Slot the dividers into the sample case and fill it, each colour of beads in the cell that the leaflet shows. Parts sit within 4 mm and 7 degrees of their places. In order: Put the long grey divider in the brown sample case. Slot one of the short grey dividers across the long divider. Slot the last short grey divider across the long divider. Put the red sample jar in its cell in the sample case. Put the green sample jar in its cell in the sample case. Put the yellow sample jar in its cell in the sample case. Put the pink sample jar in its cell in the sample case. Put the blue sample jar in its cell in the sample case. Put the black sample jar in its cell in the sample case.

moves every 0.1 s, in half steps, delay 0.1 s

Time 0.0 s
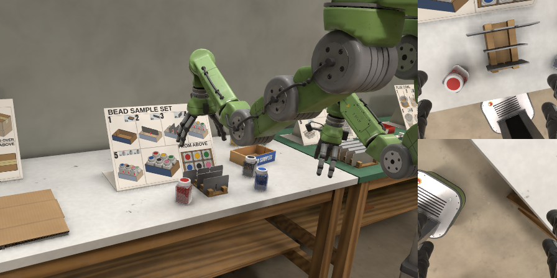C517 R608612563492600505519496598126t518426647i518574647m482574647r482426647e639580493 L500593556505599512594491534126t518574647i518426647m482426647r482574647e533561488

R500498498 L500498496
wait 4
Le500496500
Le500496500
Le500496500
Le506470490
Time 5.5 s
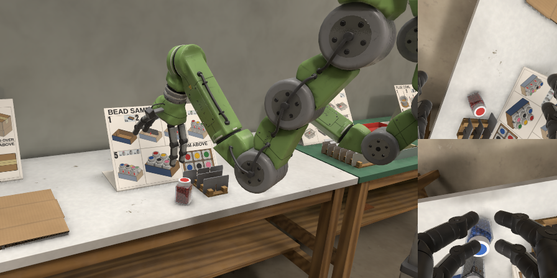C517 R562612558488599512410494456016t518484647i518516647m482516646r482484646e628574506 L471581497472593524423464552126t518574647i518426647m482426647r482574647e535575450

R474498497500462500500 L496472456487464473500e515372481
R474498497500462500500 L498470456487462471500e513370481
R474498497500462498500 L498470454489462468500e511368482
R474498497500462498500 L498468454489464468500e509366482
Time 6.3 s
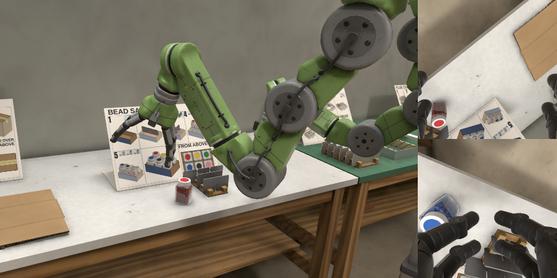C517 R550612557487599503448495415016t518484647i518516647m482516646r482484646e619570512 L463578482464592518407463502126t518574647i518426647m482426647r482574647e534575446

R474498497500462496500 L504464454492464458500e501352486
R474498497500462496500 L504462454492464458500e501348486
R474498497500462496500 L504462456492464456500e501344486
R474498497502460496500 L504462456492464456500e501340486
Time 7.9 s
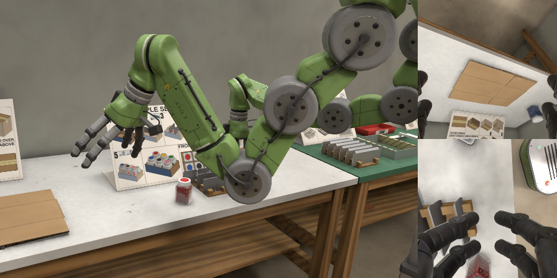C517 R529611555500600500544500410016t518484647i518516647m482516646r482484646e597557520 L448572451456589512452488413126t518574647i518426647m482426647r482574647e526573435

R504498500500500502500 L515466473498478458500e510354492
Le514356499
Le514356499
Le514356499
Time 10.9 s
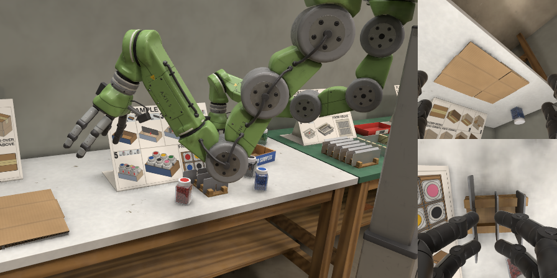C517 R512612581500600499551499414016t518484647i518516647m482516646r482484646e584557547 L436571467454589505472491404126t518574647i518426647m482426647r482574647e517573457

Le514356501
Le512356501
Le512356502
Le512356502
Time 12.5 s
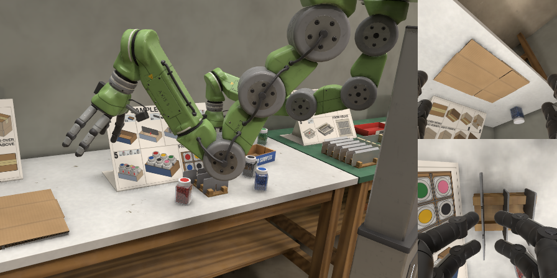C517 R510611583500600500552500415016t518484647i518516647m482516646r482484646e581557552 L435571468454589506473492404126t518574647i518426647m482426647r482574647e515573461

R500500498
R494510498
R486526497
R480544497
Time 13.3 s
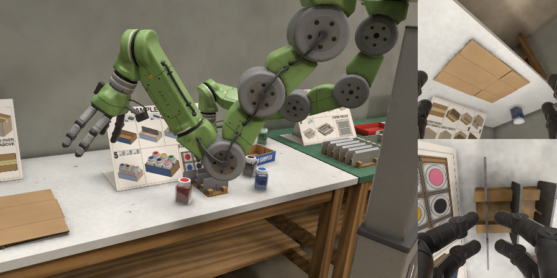C517 R504623582501600500552499415016t518484647i518516647m482516646r482484646e576559553 L435571468454589506473492404126t518574647i518426647m482426647r482574647e515573461

R502538498
R504534500
R504522500
R504510500
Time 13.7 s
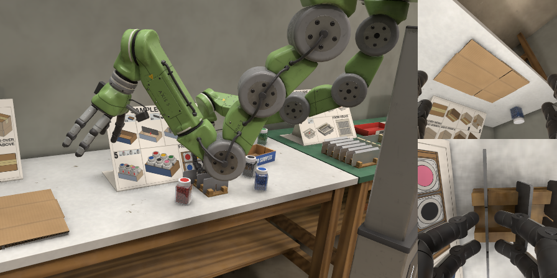C517 R504631582500600500552500415016t518484647i518516647m482516646r482484646e575561553 L435571468454589506473492404126t518574647i518426647m482426647r482574647e515573461

hold
hold
hold
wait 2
R502502502
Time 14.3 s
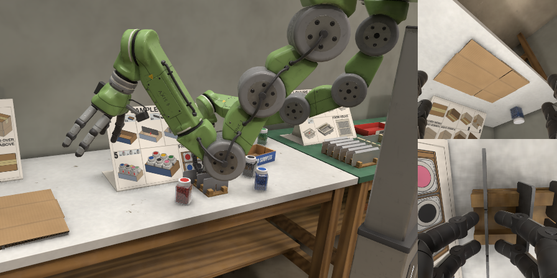C517 R504631581500600500552500415016t518484647i518516647m482516646r482484646e576561553 L435571468454589506473492404126t518574647i518426647m482426647r482574647e515573461

R502504502
hold
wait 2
Rt500505500i500495500m500496500r500504500
hold
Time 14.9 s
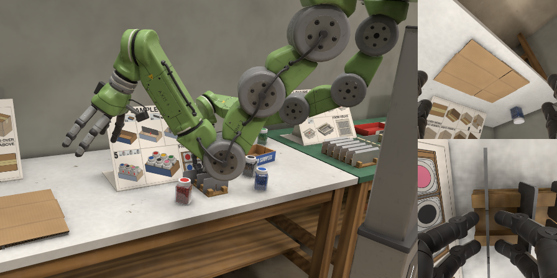C517 R504632582500600500552500415016t518484647i518516647m482516646r482484646e575561553 L435571468454589506473492404126t518574647i518426647m482426647r482574647e515573461

Rt500505500i500494500m500496500r500504500
Rt500505500i500494500m500496500r500504500
Rt500505500i500494500m500496500r500504500
Rt500505500i500494500m500496500r500504500
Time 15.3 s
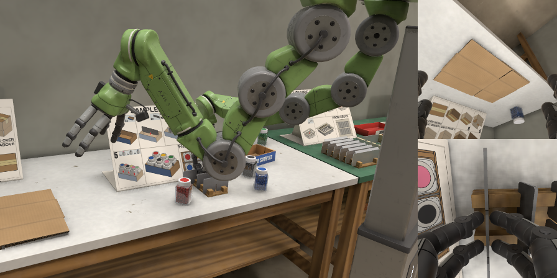C517 R504632582500600500552500415004t518490647i518510647m482512646r482488646e575561553 L435571468454589506473492404126t518574647i518426647m482426647r482574647e515573461

Rt500500499i500499499m500495500r500505500
Rt500500499m500495500r500505500
Rt500506498i500491497m500495498r500505498
R504498500t500515494i500479490m500484491r500516491
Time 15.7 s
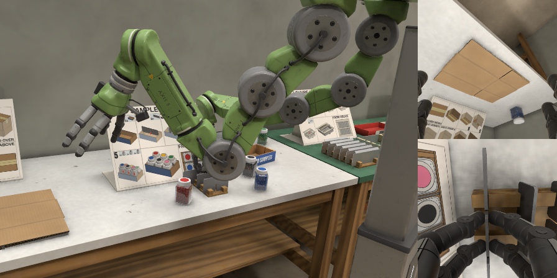C517 R504632582500600500552500415001t518491647i518508647m482508647r482492647e575561553 L435571468454589506473492404126t518574647i518426647m482426647r482574647e515573461

R504486500t500522489i500469482m500473483r500527483
R502472500t500523487i500467479m500470481r500530481
R502452500m500471482r500529482
R504438500i500467479
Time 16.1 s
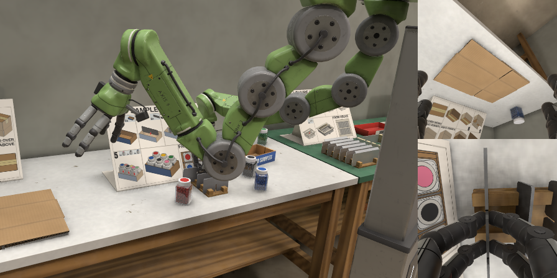C517 R504629582500600500552500415000t518494647i518507647m482507646r482494646e576561553 L435571468454589506473492404126t518574647i518426647m482426647r482574647e515573461

R504430502
R510432506502500502500
R527442521506498508500
R546458540509496516500
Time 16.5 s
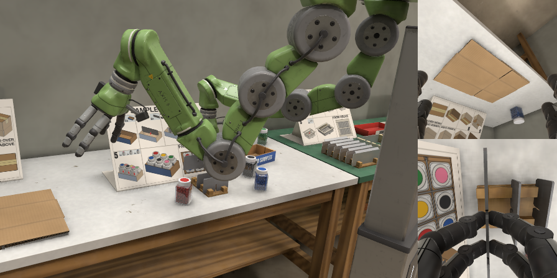C517 R504616582499600501552501415000t518494646i518506647m482506646r482494646e577558553 L435571468454589506473492404126t518574647i518426647m482426647r482574647e515573461

R566476559513496523500
R575486571515496525500
R581494575515494523500
R579496575513494517500
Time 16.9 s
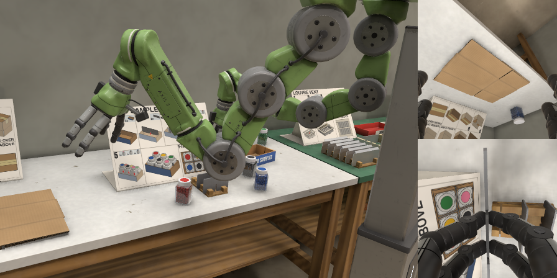C517 R515610593484598509553516417000t518494646i518506647m482506646r482494646e592564551 L435571468454589506473492404126t518574647i518426647m482426647r482574647e515573461

R579498575514496511500
R577500575514496505500
R577500575512496497500
R577500575510496492500
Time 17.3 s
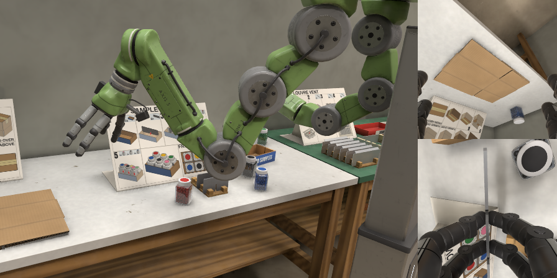C517 R531609609474595517554529421000t518494646i518506647m482506646r482494646e604568550 L435571468454589506473492404126t518574647i518426647m482426647r482574647e515573461

R577504575506496490500
R577508575501496488500
R575512577495496486500
R575514577491496484500
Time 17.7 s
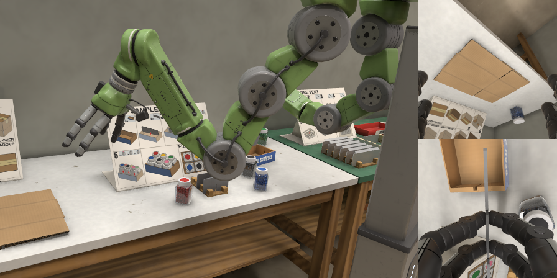C517 R547610625480596520559528424000t518494646i518506647m482506646r482494646e607567553 L435571468454589506473492404126t518574647i518426647m482426647r482574647e515573461

R573518575487496481500
R571520573485496481500
R565520567483496483500
R556516558485496483500
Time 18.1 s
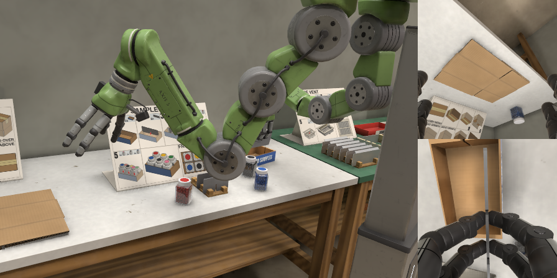C517 R562614640491599510564514424000t518494646i518506647m482506646r482494646e604562567 L435571468454589506473492404126t518574647i518426647m482426647r482574647e515573461

R540512542489496488500
R527508525492498492500
R516504511
R506498502500500498500
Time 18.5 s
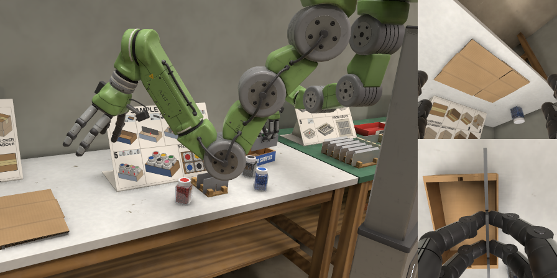C517 R571618649499600500566500425000t518494646i518506647m482506646r482494646e602557578 L436571468454589506473492404126t518574647i518426647m482426647r482574647e515573461

hold
R500498498
hold
hold
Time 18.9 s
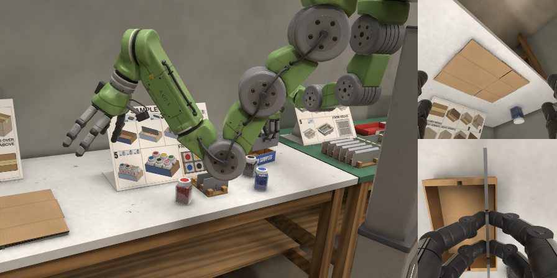C517 R571618650500600500566500425000t518494646i518506647m482506646r482494646e602556579 L436571468454589506473492404126t518574647i518426647m482426647r482574647e515573461

hold
R500500498
hold
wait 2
R488498501
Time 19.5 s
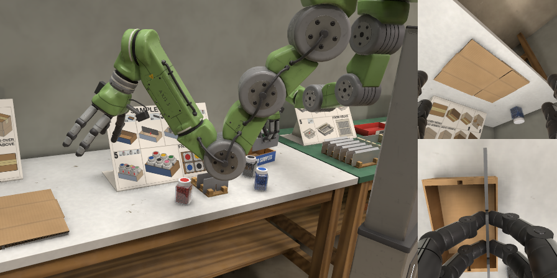C517 R571618650500600500566500425000t518494646i518506647m482506646r482494646e602557579 L436571468454589506473492404126t518574647i518426647m482426647r482574647e515573461

R472500503
R452500506
R444502506
R454506506
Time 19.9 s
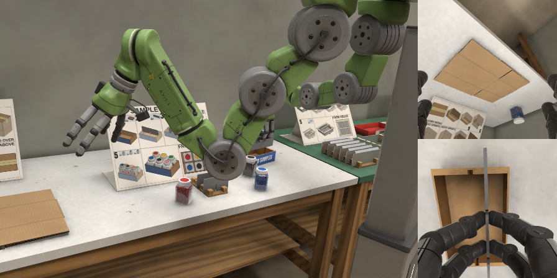C517 R564618651500600500566500425000t518494646i518506647m482506646r482494646e599555581 L436570468454589506473492404126t518574647i518426647m482426647r482574647e515573461

R472510501
R488508499
hold
R504500498500498502500
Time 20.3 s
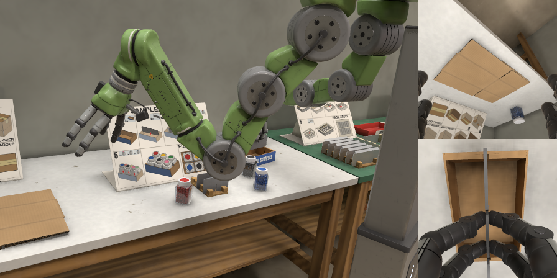C517 R558620652501600500566499425000t518494646i518506647m482506646r482494646e595554584 L435571468454589506473492404126t518574647i518426647m482426647r482574647e515573461

hold
hold
hold
R500502500
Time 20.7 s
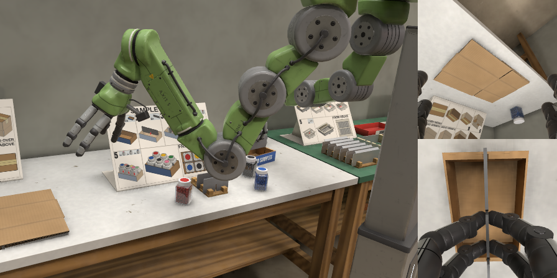C517 R558620652500600500567500426000t518494646i518506647m482506646r482494646e595554584 L436571468454589506473492404126t518574647i518426647m482426647r482574647e515573461

R500506500
R502510498
R502510498502502500500
R502510498
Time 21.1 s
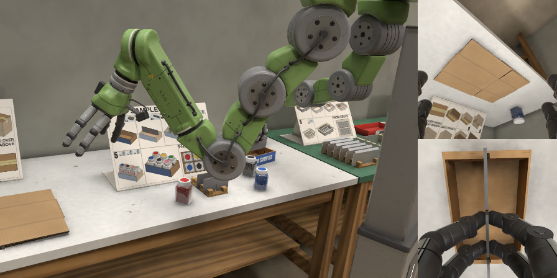C517 R558622652500600500567500426000t518494646i518506647m482506646r482494646e595554584 L435571468454589506473492404126t518574647i518426647m482426647r482574647e515573461

R502510498500500500500
R502510498
R502510500
R502508500
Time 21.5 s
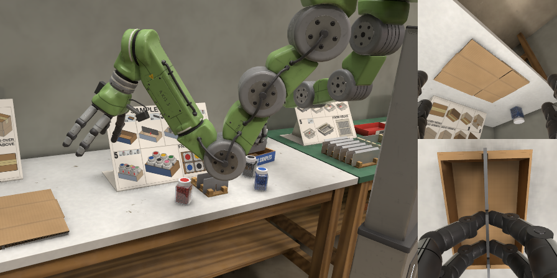C517 R558624652500600500567500425000t518494646i518506647m482506646r482494646e595555584 L436571468454589506473492404126t518574647i518426647m482426647r482574647e515573461

R502508498
R502508498
R502510498
R502510498
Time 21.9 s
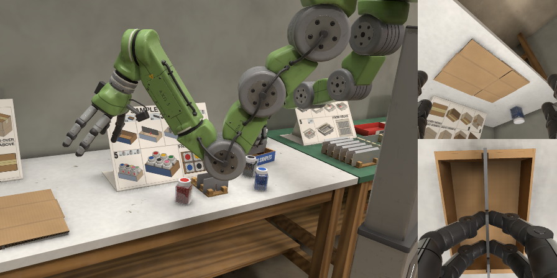C517 R558626652500600500567500425000t518494646i518506647m482506646r482494646e595555584 L436571468454589506473492404126t518574647i518426647m482426647r482574647e515573461

R502510498
R502510498
R502510498
R502508498
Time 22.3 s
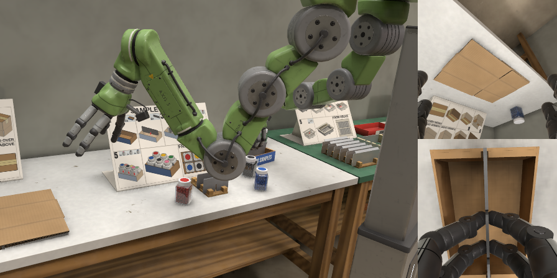C517 R558629652500600500567500425000t518494646i518506647m482506646r482494646e595556584 L435571468454589506473492404126t518574647i518426647m482426647r482574647e515573461

R502508500
R502510498
R502510498
R502508498
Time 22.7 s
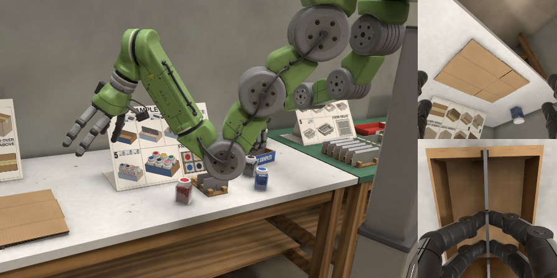C517 R558631652500600500567500425000t518494646i518506647m482506646r482494646e595556585 L436571468454589506473492404126t518574647i518426647m482426647r482574647e515573461

R502508500
R502510498
R502510498
R502506498
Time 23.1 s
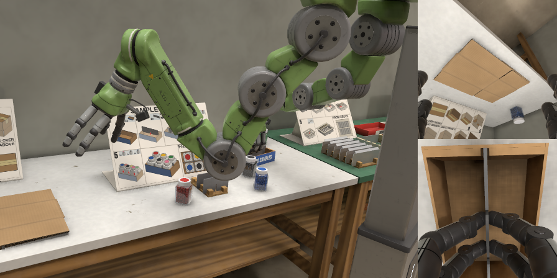C517 R558633652500600500567500425000t518494646i518506647m482507646r482494646e594556585 L436571468454589506473492404126t518574647i518426647m482426647r482574647e515573461

hold
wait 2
R502500500500500500500
hold
hold
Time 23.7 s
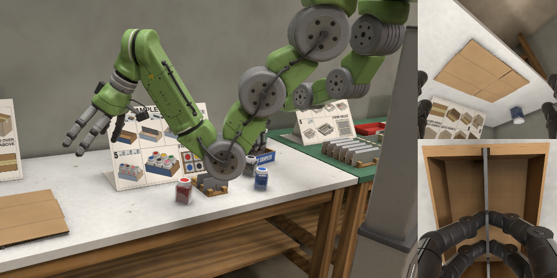C517 R558633652500600501567500425000t518494646i518506647m482507646r482494646e594556585 L436571468454589506473492404126t518574647i518426647m482426647r482574647e515573461

hold
R504502498t500514493i500479490m500481490r500518491
R504504496t500502499i500496499m500497499r500503499
Rt500499500i500501500m500501500r500499500
Rt500499500i500501500m500501500r500499500
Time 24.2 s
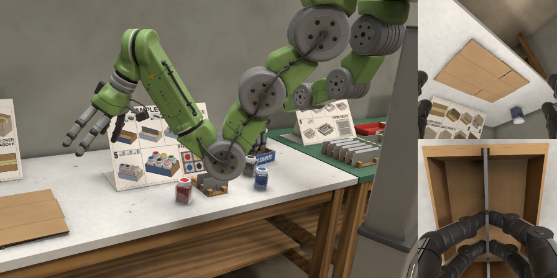C517 R558633652500600501567500425000t518493647i518507647m482507646r482493646e594557585 L435571468454589506473492404126t518574647i518426647m482426647r482574647e515573461

R502506498t500499500i500502500m500502500r500499500
R502502498t500498500i500502500m500502500r500498500
R502488498t500493500i500509499m500508500r500492500
R502468498t500492499i500507499m500507500r500492500
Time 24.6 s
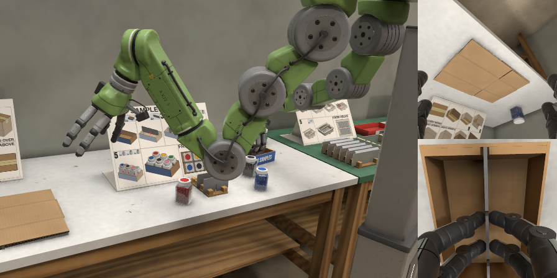C517 R558634652500600500567500425003t518491647i518509648m482509646r482491646e594557585 L435571468454589506473492404126t518574647i518426647m482426647r482574647e515573461

R502446496t500495499m500505500r500495500
R498434490500500502500t500498500
R489442470504502506500
R476456445508504510500
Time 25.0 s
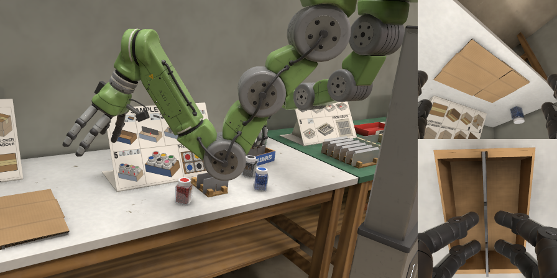C517 R558625651500600501567501425016t518484646i518516647m482516646r482484646e595556583 L436571468454589506473492404126t518574647i518426647m482426647r482574647e515573461

R467472421511506514500
R458478404513506519500
R456486396513506519500
R454490394509506518500
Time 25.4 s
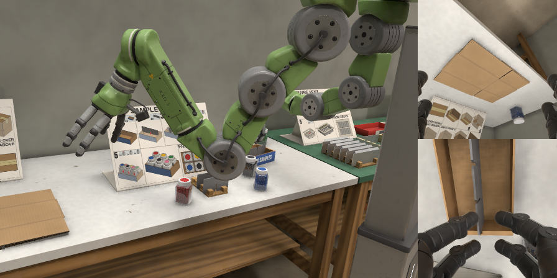C517 R551617637490599509563514424017t518484647i518516647m482516646r482484646e600563567 L435571468454589506473492404126t518574647i518426647m482426647r482574647e515573461

R452492394501506514500
R450492396494506512500
R450494398486506507500
R452494398482506507500
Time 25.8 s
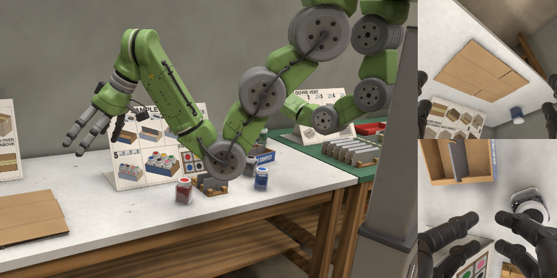C517 R541615616481597513558522421017t518484647i518516647m482516646r482484646e605569552 L436571468454589506473492404126t518574647i518426647m482426647r482574647e515573461

R452490398476506505500
R454490398474504503500
R456492408474504503500
R461494420474502503500
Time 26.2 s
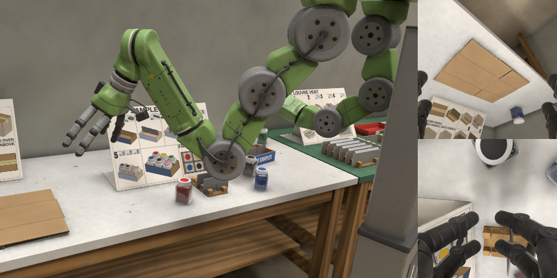C517 R530613595478598500554512417017t518484647i518516647m482516646r482484646e604569548 L435571468454589506473492404126t518574647i518426647m482426647r482574647e515573461

R472496441478502503500
R484496459486502501500
R493498480492500500500
hold
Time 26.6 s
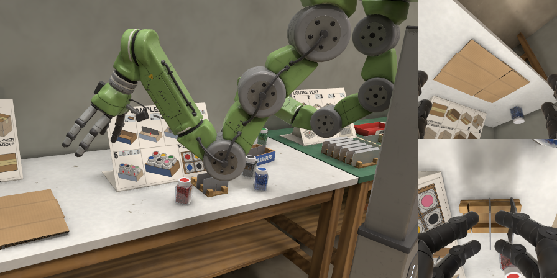C517 R524613581477596487552501415017t518484647i518516647m482516646r482484646e602569548 L435571468454589506473492404126t518574647i518426647m482426647r482574647e515573461

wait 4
R504498500
hold
hold
hold
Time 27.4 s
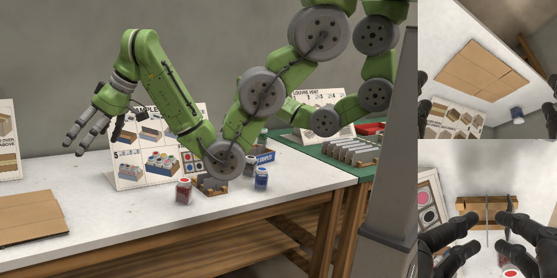C517 R524612580477596486552500415017t518484647i518516647m482516646r482484646e601569548 L435571468454589506473492404126t518574647i518426647m482426647r482574647e515573461

R494504496500500502500
R484512489
R469522479
R459528474
R455534472
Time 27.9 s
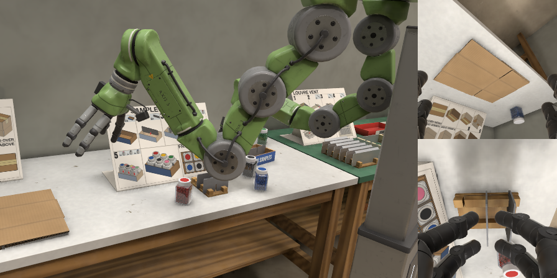C517 R520615578476596486552500415017t518484647i518516647m482516646r482484646e600569548 L436571468454589506473492404126t518574647i518426647m482426647r482574647e515573461

R461536474500502502500
R471536479
R483534487
R492536494
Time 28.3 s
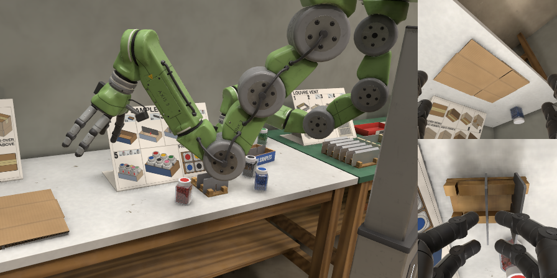C517 R511623573476596486552500415017t518484647i518516647m482516646r482484646e595570548 L435571468454589506473492404126t518574647i518426647m482426647r482574647e515573461

R500538498
R502534500
R502528502
R504516500
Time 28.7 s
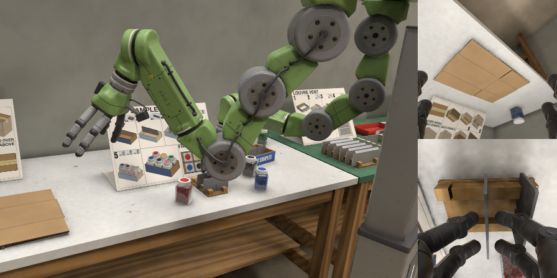C517 R510630572476596485552500415017t518484647i518516647m482516646r482484646e595572548 L435571468454589506473492404126t518574647i518426647m482426647r482574647e515573461

hold
hold
R502498500
Rt500503500i500497500m500498500r500502500
